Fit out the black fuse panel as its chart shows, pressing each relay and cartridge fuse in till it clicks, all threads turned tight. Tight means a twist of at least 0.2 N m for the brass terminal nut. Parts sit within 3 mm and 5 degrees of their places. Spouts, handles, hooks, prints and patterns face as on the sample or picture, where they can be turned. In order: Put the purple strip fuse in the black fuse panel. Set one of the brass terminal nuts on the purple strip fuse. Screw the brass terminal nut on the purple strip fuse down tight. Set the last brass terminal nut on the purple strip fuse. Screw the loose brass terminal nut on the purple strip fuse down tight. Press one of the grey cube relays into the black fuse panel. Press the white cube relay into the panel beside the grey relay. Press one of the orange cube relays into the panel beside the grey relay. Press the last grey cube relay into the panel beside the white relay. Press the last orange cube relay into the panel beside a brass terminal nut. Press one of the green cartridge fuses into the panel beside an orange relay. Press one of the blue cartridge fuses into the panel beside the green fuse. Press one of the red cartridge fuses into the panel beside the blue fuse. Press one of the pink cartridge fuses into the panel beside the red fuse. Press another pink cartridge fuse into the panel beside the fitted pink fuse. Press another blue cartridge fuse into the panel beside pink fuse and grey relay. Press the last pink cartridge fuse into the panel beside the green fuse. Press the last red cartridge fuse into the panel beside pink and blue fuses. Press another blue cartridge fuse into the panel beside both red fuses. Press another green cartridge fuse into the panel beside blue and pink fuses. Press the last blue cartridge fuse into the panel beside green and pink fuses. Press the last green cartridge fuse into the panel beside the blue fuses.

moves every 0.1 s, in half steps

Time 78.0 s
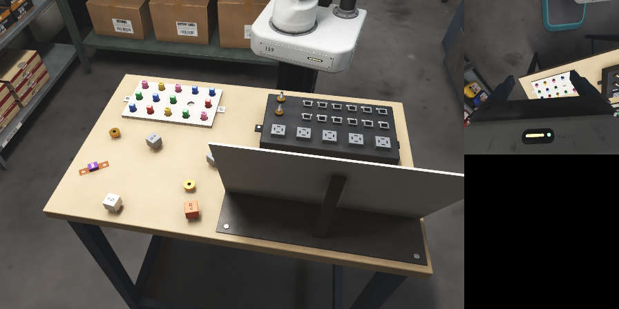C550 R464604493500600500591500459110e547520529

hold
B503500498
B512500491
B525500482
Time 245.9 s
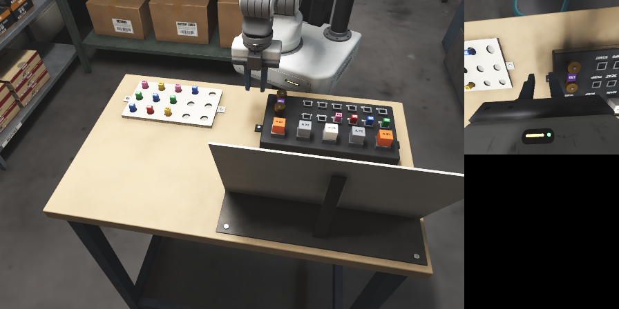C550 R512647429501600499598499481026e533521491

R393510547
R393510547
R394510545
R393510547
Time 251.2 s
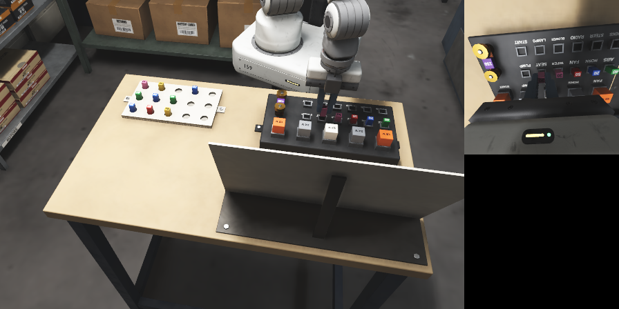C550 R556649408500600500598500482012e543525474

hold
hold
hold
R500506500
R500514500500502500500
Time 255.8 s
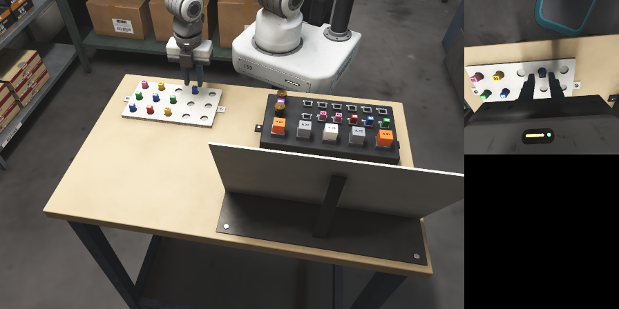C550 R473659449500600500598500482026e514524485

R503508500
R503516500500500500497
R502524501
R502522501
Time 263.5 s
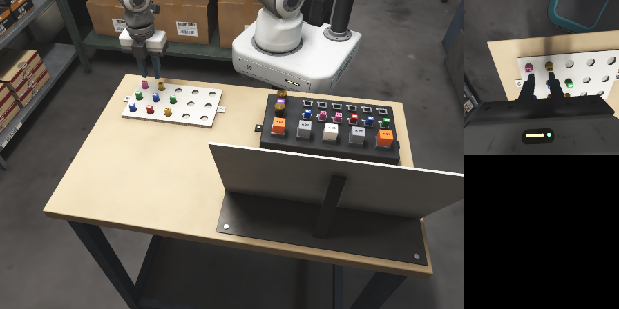C550 R441655454500600499598500481026e499529484

R461526517
R484520507
R494508501
hold
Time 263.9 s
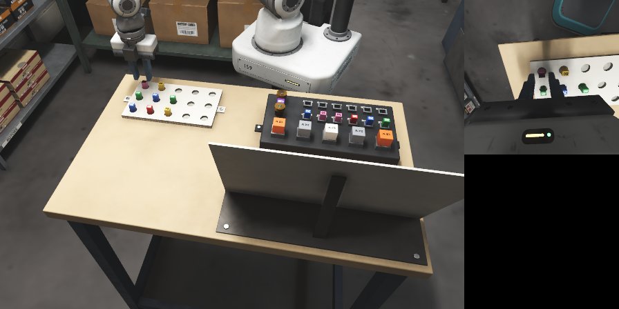C550 R436659456500600500598500482026e494532484

hold
hold
R502508501
R502516501500500500497
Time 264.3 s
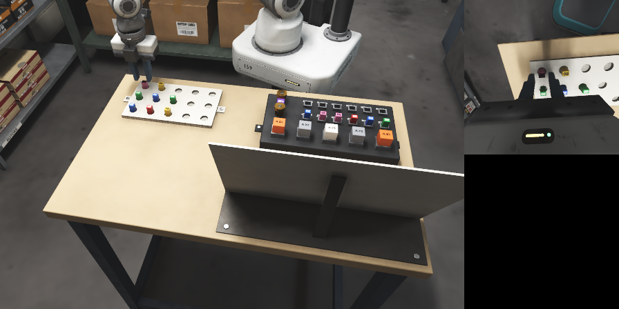C550 R436660456500600500598500482026e494532484

R502524501
R499524502
R500518500
R500510500
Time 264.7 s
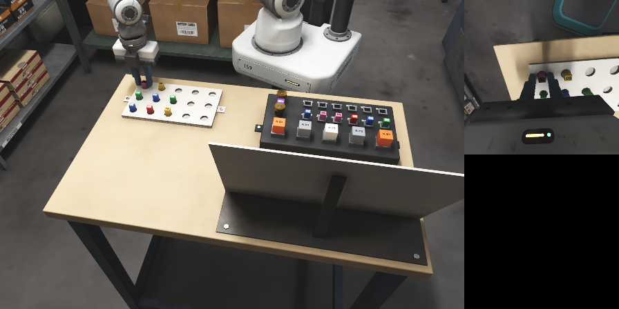C550 R436664456500600500598500481023e491534482

hold
hold
R500500500500502500476
hold
R500500500500500500500
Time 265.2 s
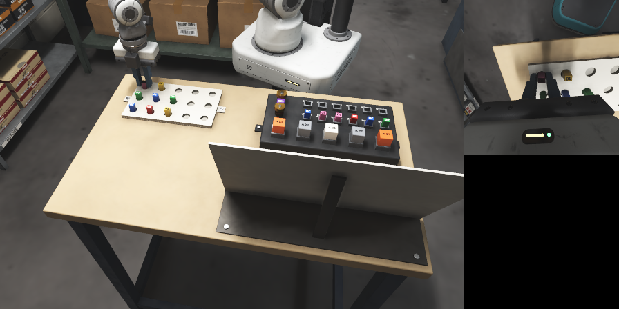C550 R436665456500600500598500481014e491534482

hold
R502494501
R503468500
R510440498
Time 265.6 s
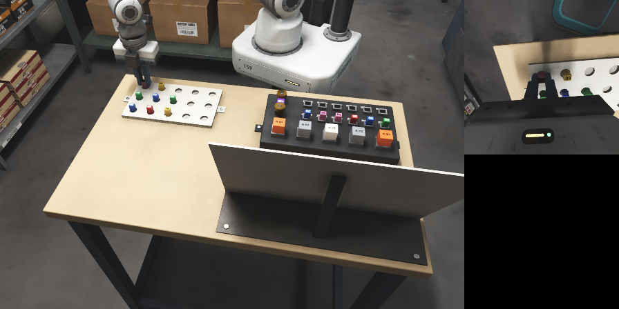C550 R436663456500600500598500481012e492533483

R536422491
R565424483
R593444475
R608470472
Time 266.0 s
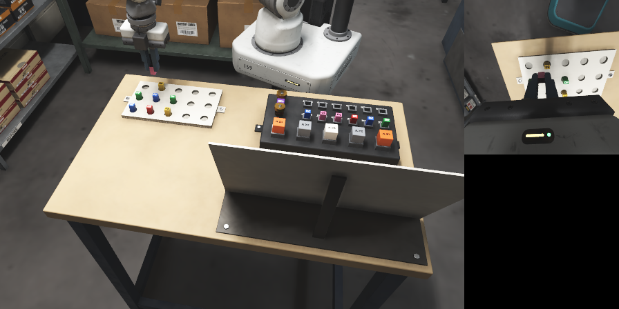C550 R448648453499600500598501481012e508526487

R615488469
R618492469
R619494468
R619496468
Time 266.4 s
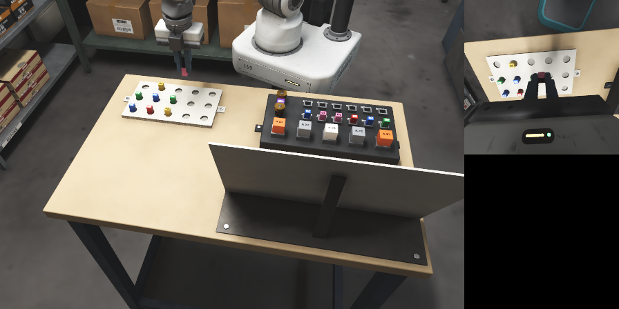C550 R471646447499600500598501481012e522522491

R616496468
R616494468
R619494468
R619494468
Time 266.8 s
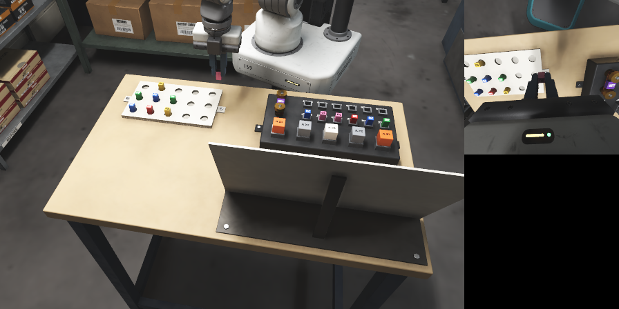C550 R494645440499600500598501481012e531521496

R617494466
R616494468
R617494466
R617494466
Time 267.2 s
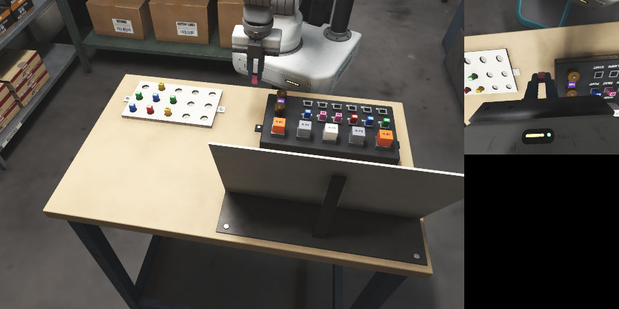C550 R518644434499600500598501481012e535520499

R619494465
R619494465
R620494466
R619494468
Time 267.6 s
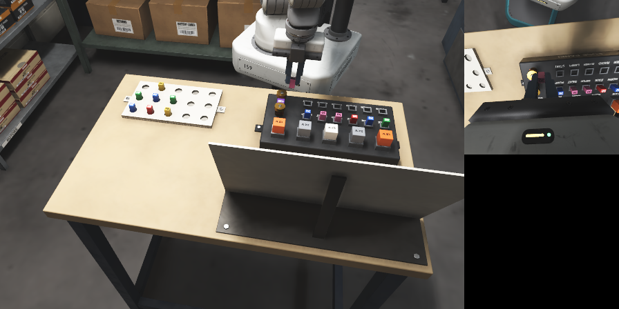C550 R541642427499600500598501481012e537520496

R617494466
R619494465
R619494465
R619494465
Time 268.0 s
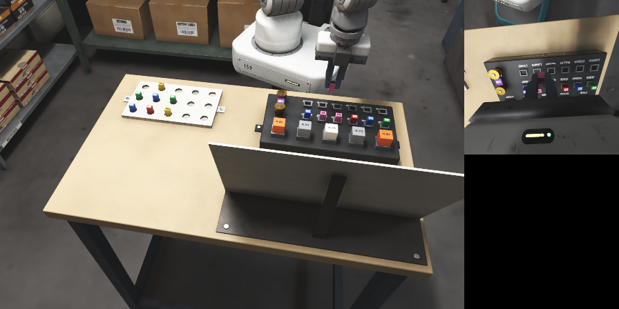C550 R565641421499600500598501481012e542521488

R620494463
R619500465
R605518469
R584538476
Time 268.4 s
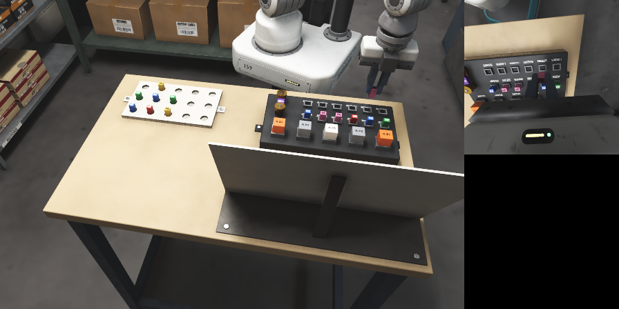C550 R587641415499600500598501481012e551524479

R552548483
R525546492
R507528498
hold
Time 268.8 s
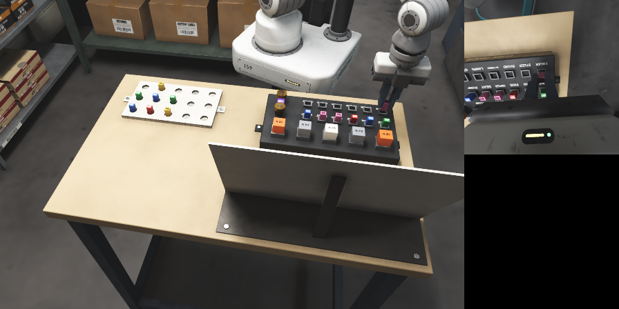C550 R594650413500600500598500481012e557528471

hold
hold
R500508500
R500514500
R500520500
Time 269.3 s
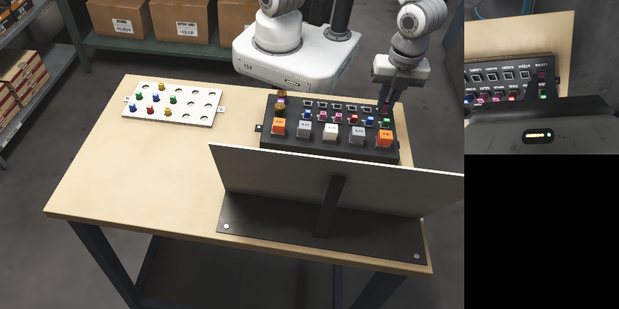C550 R594651413500600500598500481012e558528471

R498522499
R498528499
R498532499
R498526499
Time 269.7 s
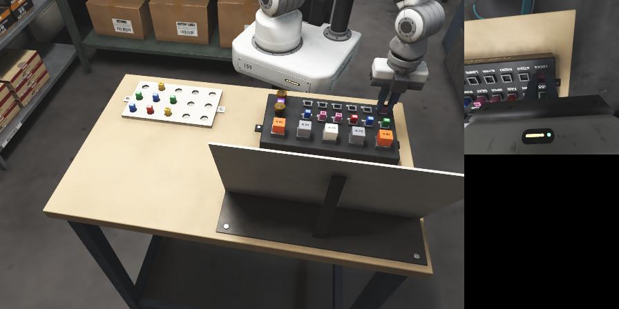C550 R594653413500600500598500481012e559529469

hold
hold
R500512500
R500500500
R500496500
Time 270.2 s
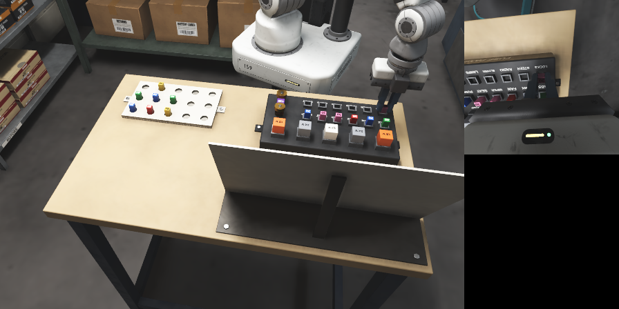C550 R594653413500600500598500481012e559529470

R500496500499500502511
hold
R500496500500500500500
hold
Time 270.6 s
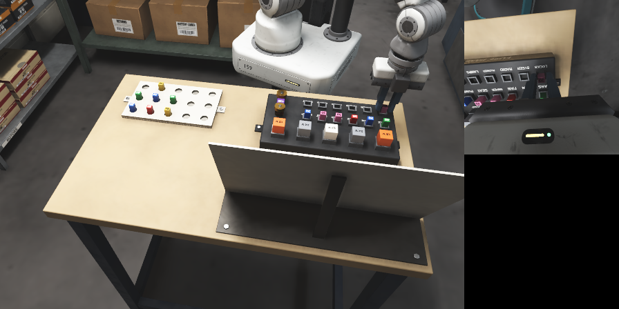C550 R594653413500600500598500481023e559529470

hold
hold
R498496499
R494472501
R486448501500500500503
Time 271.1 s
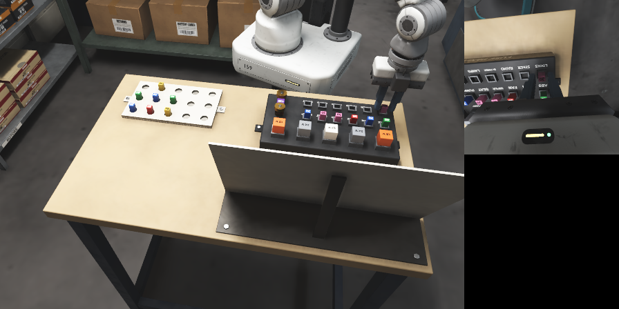C550 R594651413500600500598500481023e558528471

R455442508
R420458510
R396480511
R385498512
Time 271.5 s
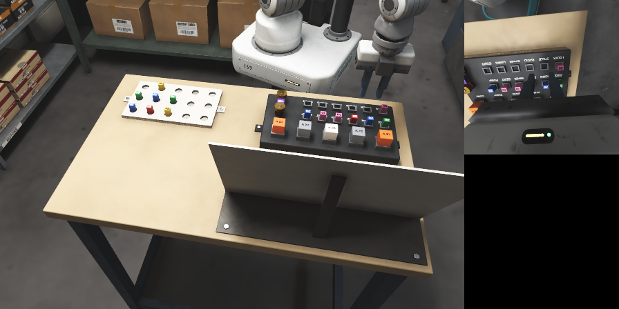C550 R581642414500600500598500481026e549524480

R383508514
R381510514
R381508514
R382508512
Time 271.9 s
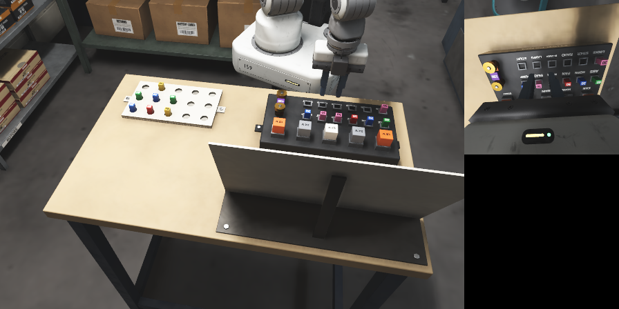C550 R557644417500600500598500481026e541522485

R382508512
R382508512
R381510514
R380510511
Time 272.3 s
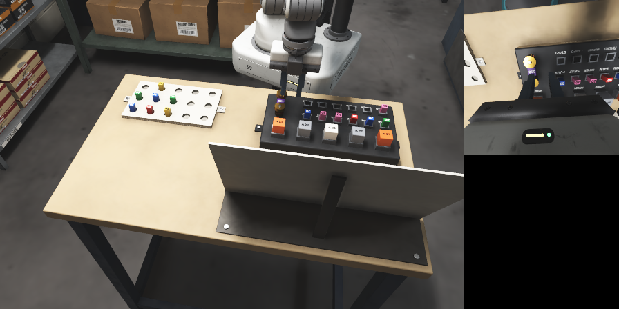C550 R533645420501600500598499481026e536521487

R380510511
R380508511
R382508512
R380508511
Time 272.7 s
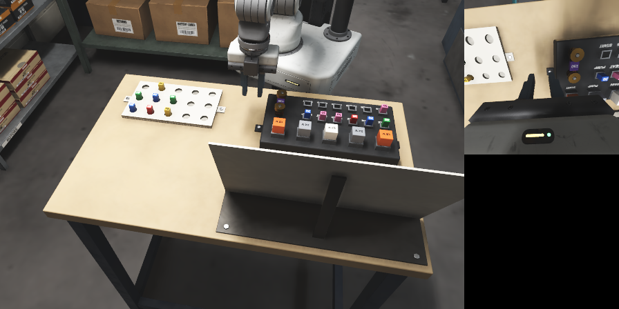C550 R510647422501600500598499481026e530522486

R380508511
R380508511
R380508511
R379508513502498501500
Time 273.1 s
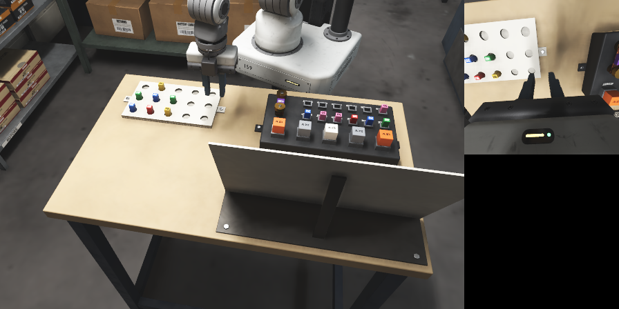C550 R486648425500600499598499481026e522524481

R377510511
R379510510
R380510511
R383510511
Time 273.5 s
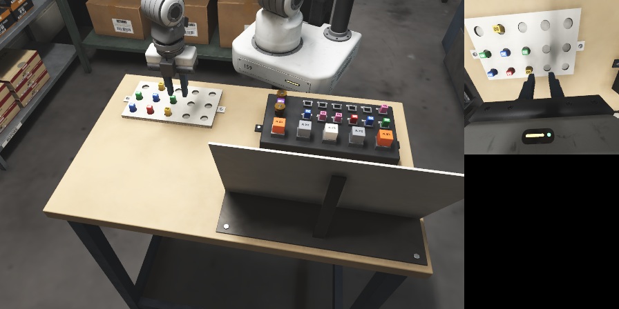C550 R462650427501600500598499482026e510528477

R394522510
R410536507
R442544505
R473540501
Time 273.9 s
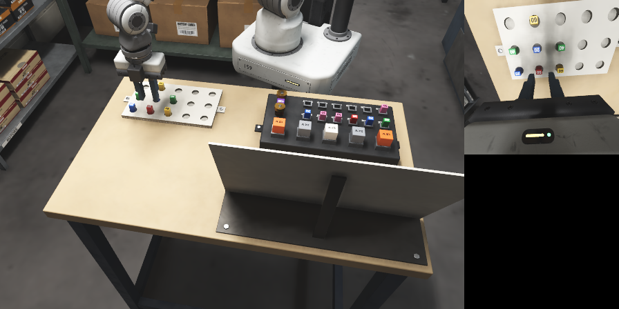C550 R444656429501600500598499482026e498534472

R494526501
R500510500
hold
hold
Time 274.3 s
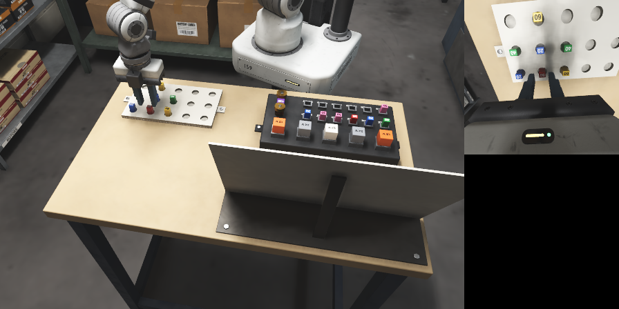C550 R444659429500600500598500482026e496535471

R502508501
R502518501500502500497
R502524501
R500522500
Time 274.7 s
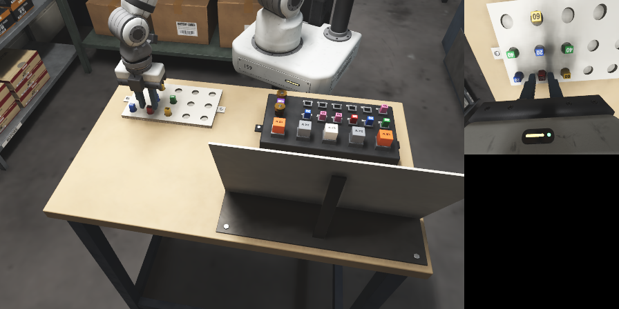C550 R444663429500600500598500481023e495536470

R500516500
R502510501
hold
hold
R500500500499500502476
